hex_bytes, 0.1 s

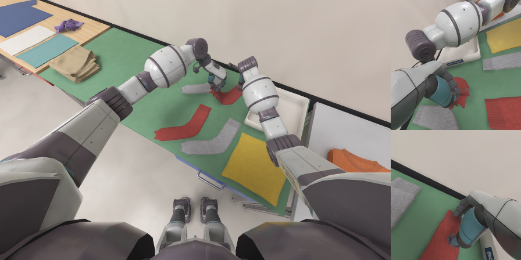R 330 684 702, 0 100 0, 66 0 75, 56, tips 21 20 153, 30 97 155, 6 96 154. L 120 596 586, 0 100 0, -100 0 3, 0, tips 21 -58 149, 28 -69 154, 6 -63 151. Base. Head 0 63. Camera 1514, 0 89 45, 100 0 0

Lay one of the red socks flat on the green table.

7FE802822800800800868800800800800800800800800800800800800800800800FFF800800800800800800800800800800800800800800
